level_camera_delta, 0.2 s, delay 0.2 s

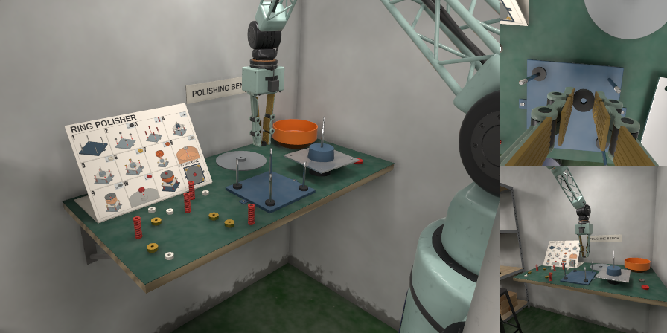R 44 454 1314, 0 100 -2, 78 2 63, 29. Base. Camera 625, 0 39 92, 100 -1 0

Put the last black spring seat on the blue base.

R535518543502500499490 B500500500
